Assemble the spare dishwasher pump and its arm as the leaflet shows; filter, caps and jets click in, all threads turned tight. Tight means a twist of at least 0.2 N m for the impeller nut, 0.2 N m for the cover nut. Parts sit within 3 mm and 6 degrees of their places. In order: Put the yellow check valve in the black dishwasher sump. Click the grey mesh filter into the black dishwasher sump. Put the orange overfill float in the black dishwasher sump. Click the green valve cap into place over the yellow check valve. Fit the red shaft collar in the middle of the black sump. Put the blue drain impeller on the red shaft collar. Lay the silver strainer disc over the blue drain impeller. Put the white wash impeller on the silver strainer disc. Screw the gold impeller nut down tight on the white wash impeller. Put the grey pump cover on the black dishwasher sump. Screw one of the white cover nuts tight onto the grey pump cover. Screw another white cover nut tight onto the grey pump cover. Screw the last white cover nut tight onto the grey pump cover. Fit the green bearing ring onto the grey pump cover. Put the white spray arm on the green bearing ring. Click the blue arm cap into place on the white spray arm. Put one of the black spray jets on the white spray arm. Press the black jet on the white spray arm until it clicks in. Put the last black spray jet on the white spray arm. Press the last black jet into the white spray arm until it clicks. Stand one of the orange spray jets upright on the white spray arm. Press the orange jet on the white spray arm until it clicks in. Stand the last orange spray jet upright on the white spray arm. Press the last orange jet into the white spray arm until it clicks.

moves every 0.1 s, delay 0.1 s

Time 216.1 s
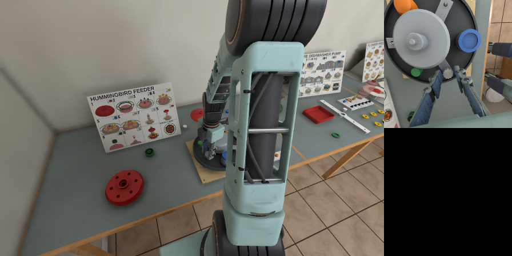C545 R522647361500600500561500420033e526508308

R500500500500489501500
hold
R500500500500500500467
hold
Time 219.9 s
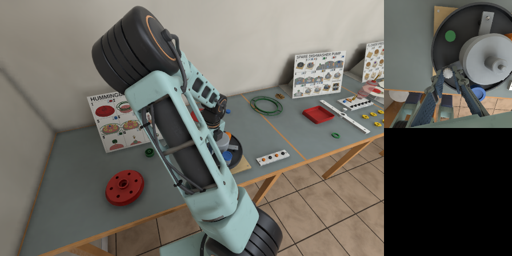C545 R522648360500600500584500554024e483520307

R502500500500531500500
R501500500500511499500
hold
hold
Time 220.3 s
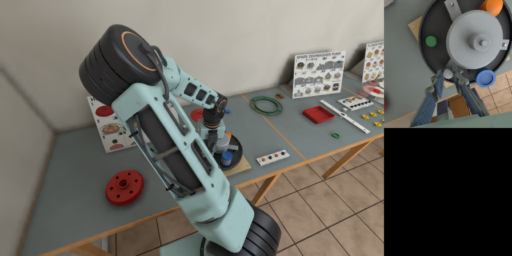C545 R522648361499600501599500510023e477525307

R501500500500518499500
R501500500500532499500
R501500500500523500500
hold
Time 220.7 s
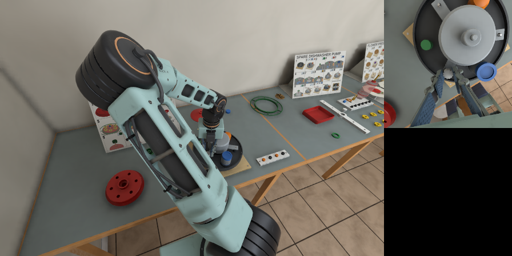C545 R522648361500600500599500487024e474527307

R501500500500502500500
hold
hold
R501500500500500499510
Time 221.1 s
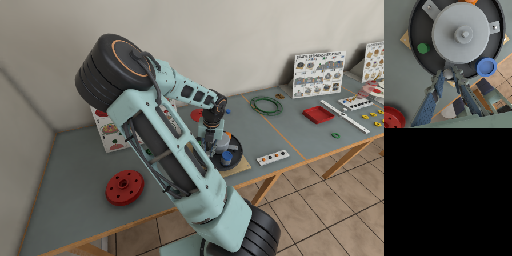C545 R522648361500600500598501480023e474527308

hold
hold
R500500499500500500500
R499499499
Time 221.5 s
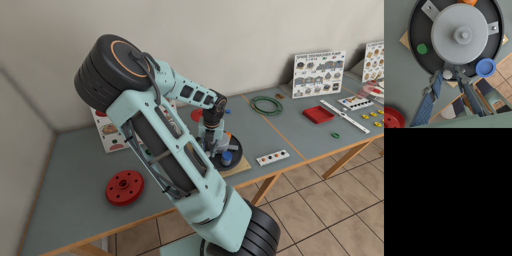C545 R522648361500600500598500479033e473528307

R499491500
R499482501500499500500
R498471506500493500500
R495466513500485500500
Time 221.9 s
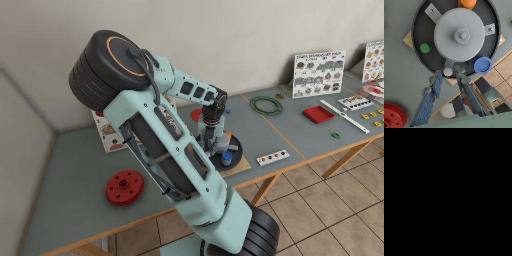C545 R522642361500600501598500481033e474525305

R491471522499474500500
R489482529499466500500
R488491532499463500500
R488497533500463501500
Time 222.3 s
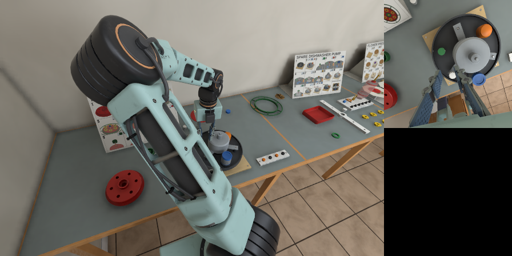C545 R518631371500600500597500522033e478521303

R487502532500462501500e508507519
R488505532501463501503
R487507533501462500500
R488508533501462500500
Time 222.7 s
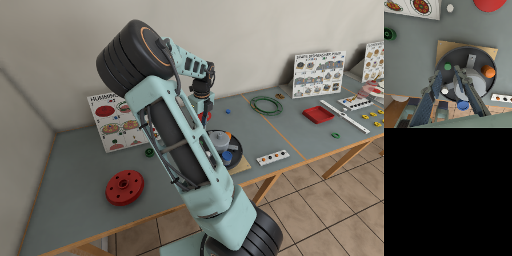C545 R513632386500600500570500572036e482524311

R488510531500463501500
R487510532500463501500
R488511532501464501500
R487512532501463501500
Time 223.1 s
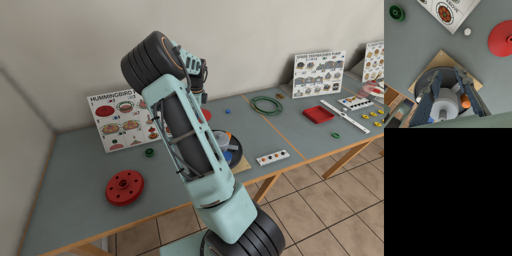C545 R508636400500600499520501598036e486530322

R488513531501463501500e508521522
R488516532501463501503e508524522
R487520532501462501500e510528524
R488524532501463501500
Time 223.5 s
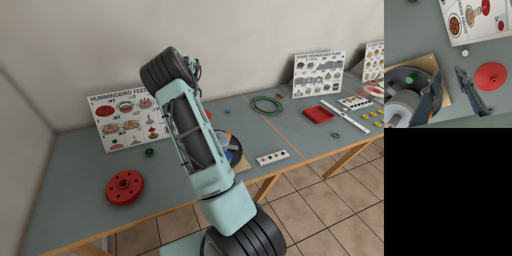C545 R503642414500600499465501594038e490540332

R490530527501468501500
R491533522501474501500
R495528513501485501500
R498521506501494500500
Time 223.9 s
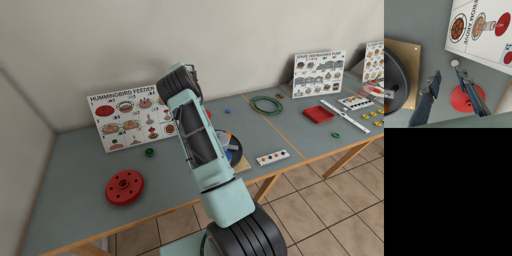C545 R499655425500600499428500569039e495554342

R499510501501499500500
R499503500
hold
hold
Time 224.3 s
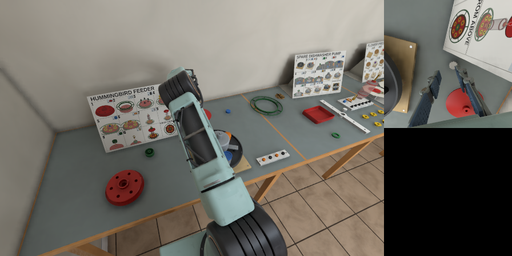C545 R498659426500600500426500567039e495558344

R494505503500503500500
R489510505500505500500
R490516505500504500500
R494518503501503500500
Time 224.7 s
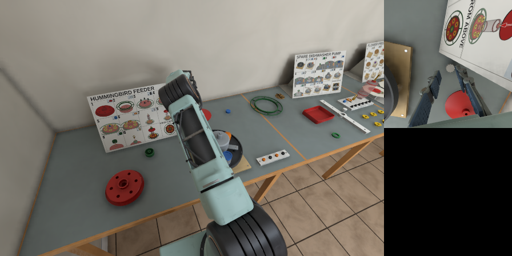C545 R496662427500600500429500570039e495561344

R497518501
R499515500
R500509501
R500503501500500500461
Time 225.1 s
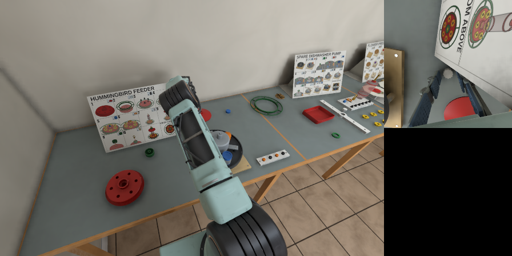C545 R494669428500600500431500572039e494566345

R500500500
hold
hold
hold
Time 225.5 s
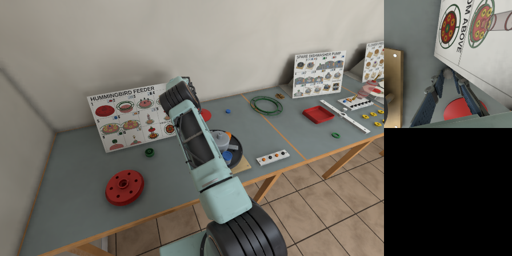C545 R494669428500600500431500572023e494567346

hold
R500499500
R501492499
R503483498500497500500
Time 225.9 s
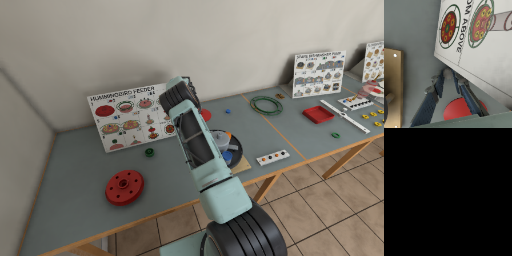C545 R494669428500600500431500572023e494567346

R507472494500490500500
R513465489500482500500
R521465482500472501500
R526470478499466500500e510460486
